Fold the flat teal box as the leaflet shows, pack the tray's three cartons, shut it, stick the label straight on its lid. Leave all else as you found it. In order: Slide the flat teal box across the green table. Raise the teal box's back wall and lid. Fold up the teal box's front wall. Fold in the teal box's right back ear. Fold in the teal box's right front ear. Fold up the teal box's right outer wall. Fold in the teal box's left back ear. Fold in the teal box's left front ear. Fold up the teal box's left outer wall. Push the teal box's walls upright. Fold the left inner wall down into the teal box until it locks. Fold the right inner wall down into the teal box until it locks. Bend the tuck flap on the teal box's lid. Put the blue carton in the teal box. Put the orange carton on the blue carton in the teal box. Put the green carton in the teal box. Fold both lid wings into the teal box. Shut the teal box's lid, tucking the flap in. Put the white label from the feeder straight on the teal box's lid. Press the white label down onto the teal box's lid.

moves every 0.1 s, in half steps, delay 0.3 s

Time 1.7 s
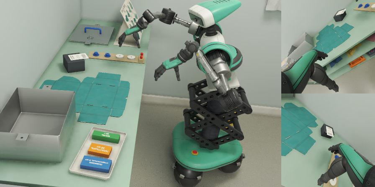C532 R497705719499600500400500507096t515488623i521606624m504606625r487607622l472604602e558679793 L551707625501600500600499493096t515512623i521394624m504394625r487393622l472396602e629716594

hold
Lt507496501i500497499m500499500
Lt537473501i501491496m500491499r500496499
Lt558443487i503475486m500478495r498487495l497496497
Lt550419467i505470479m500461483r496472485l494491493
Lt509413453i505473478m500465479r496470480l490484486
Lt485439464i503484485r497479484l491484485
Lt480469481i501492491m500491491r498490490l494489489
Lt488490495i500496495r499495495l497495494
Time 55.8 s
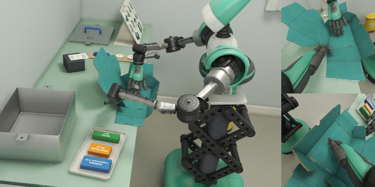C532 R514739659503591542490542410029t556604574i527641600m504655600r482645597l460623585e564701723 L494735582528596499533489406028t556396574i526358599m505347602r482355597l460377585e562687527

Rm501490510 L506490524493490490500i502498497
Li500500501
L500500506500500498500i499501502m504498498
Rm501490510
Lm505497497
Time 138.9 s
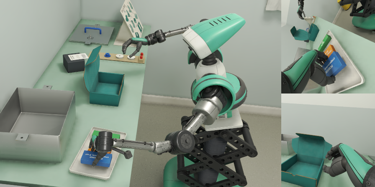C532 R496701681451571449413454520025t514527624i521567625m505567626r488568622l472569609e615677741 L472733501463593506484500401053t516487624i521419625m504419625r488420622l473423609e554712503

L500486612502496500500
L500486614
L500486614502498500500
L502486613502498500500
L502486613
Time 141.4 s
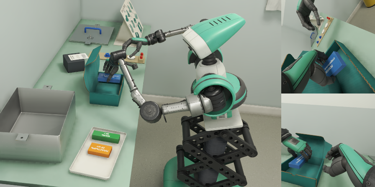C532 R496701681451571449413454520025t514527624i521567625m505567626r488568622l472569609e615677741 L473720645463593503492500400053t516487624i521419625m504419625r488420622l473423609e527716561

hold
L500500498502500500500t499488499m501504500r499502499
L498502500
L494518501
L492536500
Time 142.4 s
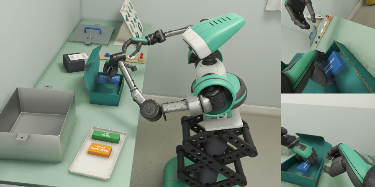C532 R496701681451571449413454520025t514527624i521567625m505567626r488568622l472569609e615677741 L472731649463593503492500400053t515487624i521419625m504419626r487421621l473423609e529721563

L502532500
L500518498
L500510498
L500504500
hold
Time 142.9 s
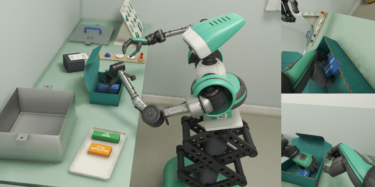C532 R496701681451571449413454520025t514527624i521567625m505567626r488568622l472569609e615677741 L472742649463593503492500400053t515487624i521419625m504419626r487421621l473423609e531725561

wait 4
L502498498
Lt501488499m500504499r501501501
hold
L500498500
hold
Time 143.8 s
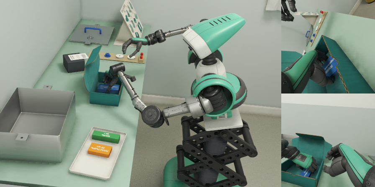C532 R496701681451571449413454520025t514527624i521567625m505567626r488568622l472569609e615677741 L472743649463593503492500400053t515487624i521419625m504419626r487421621l473423609e531726561

Lt501491499i500505499m500503499
L500498500t500497500i500502500m500501500
Lt500501500i500499500m500499500r500499500l500499500
Lt499501500i500499500m500498500r500498500l500498500
Lt500502500i500498500m500498500r500497500l500497500
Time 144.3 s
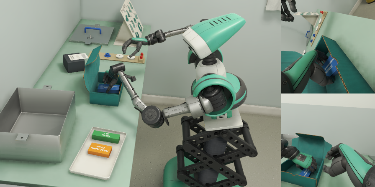C532 R496701681451571449413454520025t514527624i521567625m505567626r488568622l472569609e615677741 L472743649463593503492500400053t516487624i521419625m504419626r487421622l473423609e531726561

Lt500502500i500498500m500497500r500497500l500497500
Lt500505500i500495500m500496500r500493500l500495500
Li500497500l500490500
Lt500503500r500496500l500492500
hold
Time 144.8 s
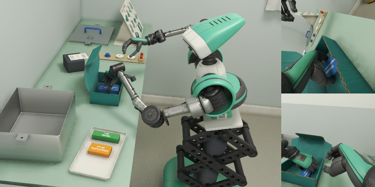C532 R496701681451571449413454520025t514527624i521567625m505567626r488568622l472569609e615677741 L472742649463593503492500400059t516490625i521416625m504415626r487417622l473420609e531726561

hold
L500498500
L500496500
hold
L500494498
L504478499
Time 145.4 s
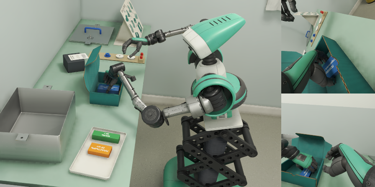C532 R496701681451571449413454520025t514527624i521567625m505567626r488568622l472569609e615677741 L472742649463593503492500400066t515494625i521413625m504413626r487412622l473411609e531725561

L506456499
L508430500
L510414500
L510424500
L508444500
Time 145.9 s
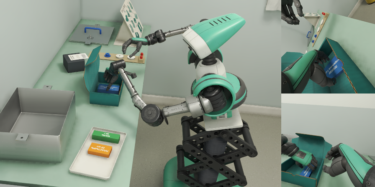C532 R496701681451571449413454520025t514527624i521567625m505567626r488568622l472569609e615677741 L473734649463593503492501400066t515494625i521413625m504413626r487412622l473411609e530722562

L504470499
hold
hold
hold
L507490487i500499500l500499500
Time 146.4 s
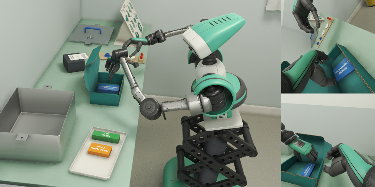C532 R496701681451571449413454520025t514527624i521567625m505567626r488568622l472569609e615677741 L474721649463593503492500400066t515494625i521413625m504413626r487412622l473411609e527716563

L514482468
L510484437e501502443
L502494409e505506424
L496500395
L497502393
L497500393
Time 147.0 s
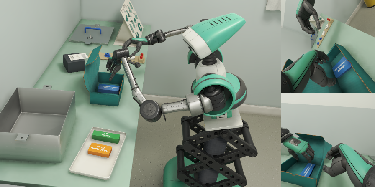C532 R496701681451571449413454520025t514527624i521567625m505567626r488568622l472569609e615677741 L476719640462593503492500400066t515494625i521412625m504413626r487412622l473410609e528717553

L497500393
L497500393
L497502393
L496504395
L496508395
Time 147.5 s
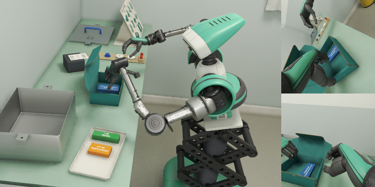C532 R496701681451571449413454520025t514527624i521567625m505567626r488568622l472569609e615677741 L475719612462593504492501400066t515494625i521412625m504413626r487412622l473410609e534721534

L496510395498504500500
L498512396
L498514396500504500500e540488441
L498516396500506498500
L497514393
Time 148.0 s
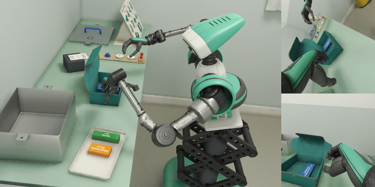C532 R496701681451571449413454520025t514527624i521567625m505567626r488568622l472569609e615677741 L474721584462592504490500401066t515494625i521412625m504413626r487412622l473410609e544722518

L498514396498504500500
L498514396498506500500
L498514396
L498514396500504500500
L498516396498506500500
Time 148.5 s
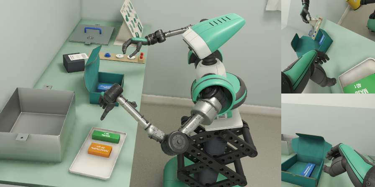C532 R496701681451571449413454520025t514527624i521567625m505567626r488568622l472569609e615677741 L474725557463593506486500401066t515494625i521412625m504413626r487412622l473410609e553720507

L498516396498506500500
L499514400498504500500
L500512418
L500506441498502500500
L500504469
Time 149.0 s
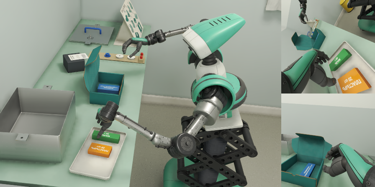C532 R496701681451571449413454520025t514527624i521567625m505567626r488568622l472569609e615677741 L474729529463593508480501402066t515494625i521412625m504413626r487412622l473410609e558717502

hold
L500500500
L500498500500500500500
hold
L500502502
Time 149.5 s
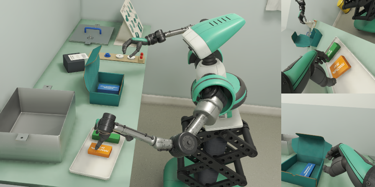C532 R496701681451571449413454520025t514527624i521567625m505567626r488568622l472569609e615677741 L473730519463593508479500402066t515494625i521412625m504413626r487412622l473410609e558715502

L500510502
L500522500
L502536500
L502544500
L502540500e513508496
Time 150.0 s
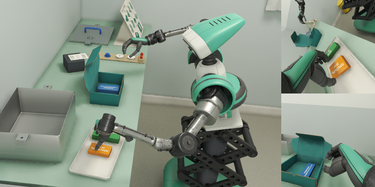C532 R496701681451571449413454520025t514527624i521567625m505567626r488568622l472569609e615677741 L473732519464593508479500402066t515494625i521412625m504413626r487412622l473410609e558716502

L500532500e509504496
L502522500
L502514502
L500504500
hold
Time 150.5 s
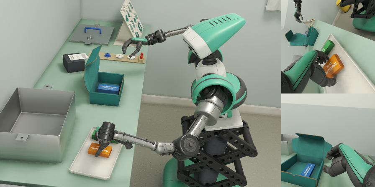C532 R496701681451571449413455520025t514527624i521567625m505567626r488568622l472569609e615677741 L474742519464593508479501402066t515494625i521412625m504413626r487412622l473410609e561718501

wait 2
Lt500495500i500505500m500506500r500505500l500505500
Lt500489500i500511500m500510500r500510500l500511500
Lt500496500i499502500m500501499r500506500l500505500
Li500501500m500501500r500501500l499500500
Lt500499500i500502500m500502500r500504500l500503500
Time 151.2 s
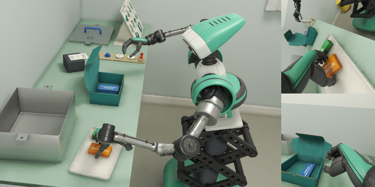C532 R496701681451571449413454520025t514527624i521567625m505567626r488568622l472569609e615677741 L473743519463593508479501402061t515491625i521415625m504416626r487415622l473414609e561719501

Lt500494500i500506500m500505500r500503500l500504500
Lt500489499i500507499m500505499
Lt500489499r500503500l500503500
Lt500488498i500507499m500505499r500505500l500504500
Ll500504500
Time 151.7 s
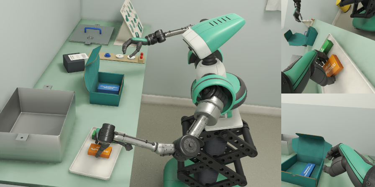C532 R496701681451571449413454520025t514527624i521567625m505567626r488568622l472569609e615677741 L473742519463593508479501402051t515487625i521421626m504421626r487422622l473421609e561719501

Lr500502499
Lr500502499
hold
L500492500r501500500
L500478500
L501458504
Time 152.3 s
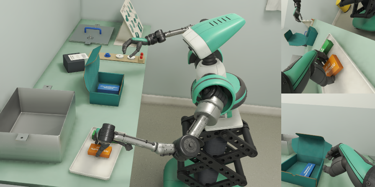C532 R496701681451571449413454520025t514527624i521567625m505567626r488568622l472569609e615677741 L473742519463593508479501402050t515486624i521421625m504421625r487426621l473425609e561719501

L500440508
L500438531
L499454567500498500500
L497472595500494500500
L497480606500494500500
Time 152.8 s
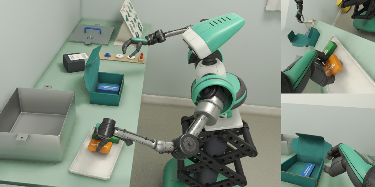C532 R496701681451571449413454520025t514527624i521567625m505567626r488568622l472569609e615677741 L473733520463593508479500402050t515486624i521421625m504421625r488426621l473425609e558716501

L499484606502496500500
L499484606502496500500t501488499m500505499r499500500
L499484606500494500500
L499482608502494500500e472504529
L499482608502496500500e469502533
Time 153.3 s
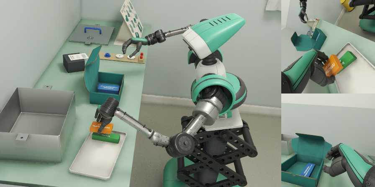C532 R496701681451571449413454520025t514527624i521567625m505567626r488568622l472569609e615677741 L473726545463593506483500401050t515486624i521421625m504421625r488426621l473425609e554719506

L499484606502496500500
L499486606500496500500
L499484606500494500500
L499484606
L499486606502496502500
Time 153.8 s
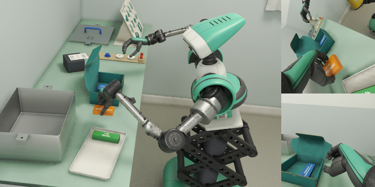C532 R496701681451571449413455520025t514527624i521567625m505567626r488568622l472569609e615677741 L473722573463593505488500401050t515486624i521421625m504421625r487426621l473425609e545720516

L501490606
L503494607
L503498607
L501500606500498500500
L503500607
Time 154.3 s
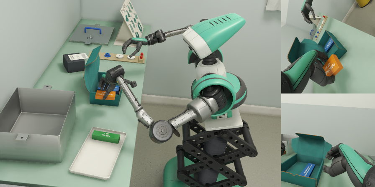C532 R496701681451571449413454520025t514527624i521567625m505567626r488568622l472569609e615677741 L472719602463593503492500400050t515486624i521421625m504421625r487426621l473425609e535719531

L503500607
L503502607
L503502607
L502500594
L502500572
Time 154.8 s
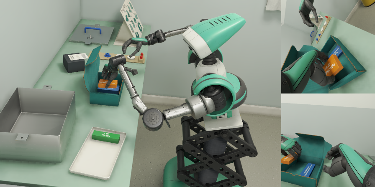C532 R496701681451571449413454520025t514527624i521567625m505567626r488568622l472569609e615677741 L473720630463593502493500400050t515486624i521421625m504421625r487426621l473425609e528716550

L501500545
L500500518
hold
hold
hold
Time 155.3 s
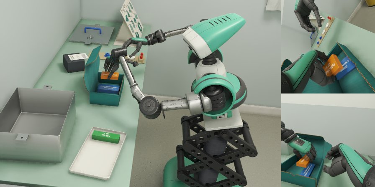C532 R496701681451571449413454520025t514527624i521567625m505567626r488568622l472569609e615677741 L473720649463593502493500400050t515486624i521421625m504421625r487426621l473425609e527713563

L498518500
L496540499
L498560500
L498564500
L500554500
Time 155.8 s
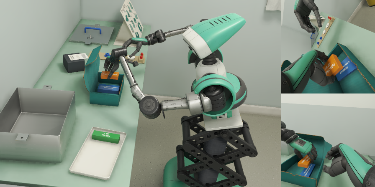C532 R496701681451571449413454520025t514527624i521567625m505567626r488568622l472569609e615677741 L473723649463593503493500400050t515486624i521421625m504421625r487426621l473425609e527715562

L502536500
L502522500e502508490
L500512500
L500504498
hold
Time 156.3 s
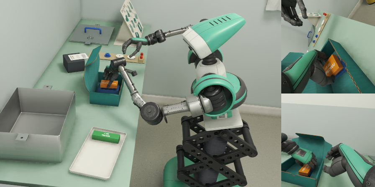C532 R496701681451571449413454520025t514527624i521567625m505567626r488568622l472569609e615677741 L473736649463593503493500400050t515486624i521421625m504421625r487426621l473425609e529721560

hold
L500500500
Lt501491499i499505499m500504499r501500500
L500498500t500497500i500502500m500501500r501500500
Lt500501500i500499500m500499500r500499500l500499500
Lt500501500i500499500r499498500l500498500
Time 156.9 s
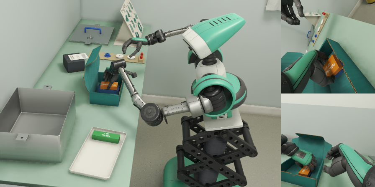C532 R496701681451571449413454520025t514527624i521567625m505567626r488568622l472569609e615677741 L473737649463593503493500400050t516486624i521421625m504421625r487426621l473425609e529721560

Lt500502500i500498500m500498500r499497500l500497500
Lt500502500i500498500m500497500r500497500l500497500
Lt500505500i500495500m500495500r500493500l500493500
Lt500504500r500491500l500492500
Lr500493500
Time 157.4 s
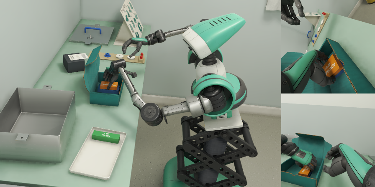C532 R496701681451571449413454520025t514527624i521567625m505567626r488568622l472569609e615677741 L473737649463593503493500400055t516489624i521419625m504419626r487423621l473422609e529721560

Lt499500500
Lr501499500l500498500
L500498500l500498500
Ll500498500
L500496500
L502494500
L502482500
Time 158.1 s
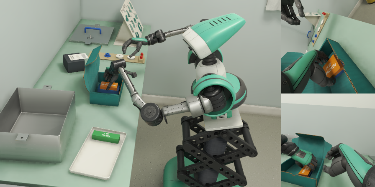C532 R496701681451571449413454520025t514527624i521567625m505567626r488568622l472569609e615677741 L472737649463593503493500400063t515492624i521414625m504415625r488414621l473412609e529721560

L504468499
L506448499
L506438499
L506442499
L506458499
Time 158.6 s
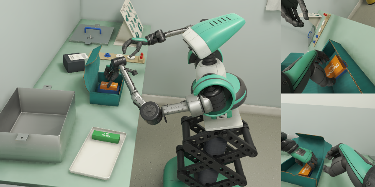C532 R496701681451571449413454520025t514527624i521567625m505567626r488568622l472569609e615677741 L473730649463593503493500400062t515492624i521414625m504415625r488414621l473412609e528718560

L502478500
L500492500
hold
hold
L509490485t500497500i500504500m500503500r500503500l500503500
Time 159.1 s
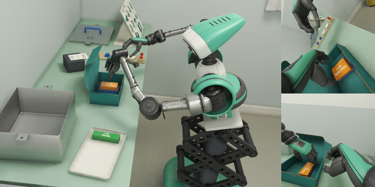C532 R496701681451571449413454520025t514527624i521567625m505567626r488568622l472569609e615677741 L474721649463593503493500400062t515492624i521414625m504415625r488414621l473412609e527714562

L514482468t500495500i500506500m500505500r500505500l500505500
L509486436t500495500m500505500r500505500
L502496409t500495500i500505500m500505500r500505500l500504500
L499500394t500501500i500501500m500501500l500503500
L497500393t501491499i500505500m500503499
L497500393t500499500i500501500m500501500
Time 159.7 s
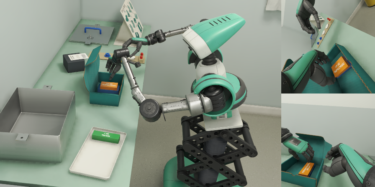C532 R496701681451571449413454520025t514527624i521567625m505567626r488568622l472569609e615677741 L476719640463593503493500400053t515488624i521420625m504420626r488419621l473417609e528716552

L497500393t500493500i500504500m500503500
L497500393t500501500i500499500m500500501
L499502394t500501500m499500500
L501508394500502500500m500499500
L501510394
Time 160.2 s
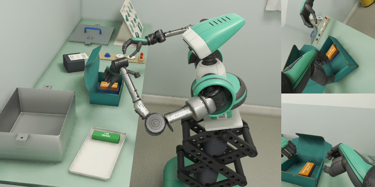C532 R496701681451571449413454520025t514527624i521567625m505567626r488568622l472569609e615677741 L475719612462593503493500400043t515482624i521424625m504423625r488421621l473419609e534720533

L503514394498504500500e543500437
L505518395498504498500e545498440
L505520395500506498500
L506520397
L506518397498504500500
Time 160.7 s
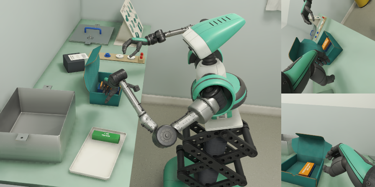C532 R496701681451571449413454520025t514527624i521567625m505567626r488568622l472569609e615677741 L476721584462592504490500400046t515483624i521423625m504422626r488421621l473419609e545721516

L506520397498506500500
L505520395498506500500
L506520399498506500500
L504514417
L504510440500502500500
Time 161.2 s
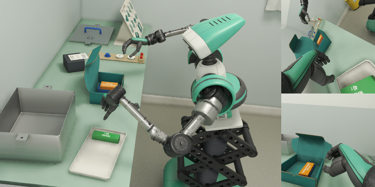C532 R496701681451571449413454520025t514527624i521567625m505567626r488568622l472569609e615677741 L477727557463593506485501401046t515484624i521423625m504422626r488421621l473419609e557721504

L502506468
hold
hold
hold
hold
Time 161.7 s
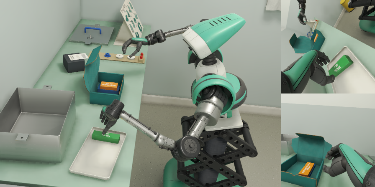C532 R496701681451571449413454520025t514527624i521567625m505567626r488568622l472569609e615677741 L478730540463593507482501402046t515484624i521423625m504422626r488421621l473419609e561719501

L500510500
L500524500
L502540500
L502546498
L502542492
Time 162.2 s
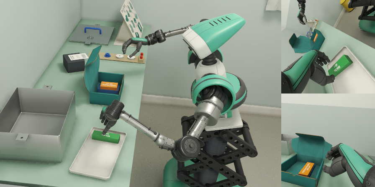C532 R496701681451571449413454520025t514527624i521567625m505567626r488568622l472569609e615677741 L478731541463593507483500402046t515484624i521423625m504422626r488421621l473419609e562720501

L498530487
L498518489
L499512494
hold
hold
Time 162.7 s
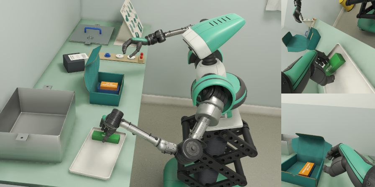C532 R496701681451571449413454520025t514527624i521567625m505567626r488568622l472569609e615677741 L478741539463593507482501402046t515484624i521423625m504422626r488421621l473419609e565723500

hold
Lt500495500i500505500m500506500r500505500l499505500
Lt500489500i500511500m500511500r500511500l499510500
Lt500496500i500502500m500501500r500506500l500506500
Li500501500m500502500r500501500l500501500
Lt500499500i500502500m500502500r500503500l500503500
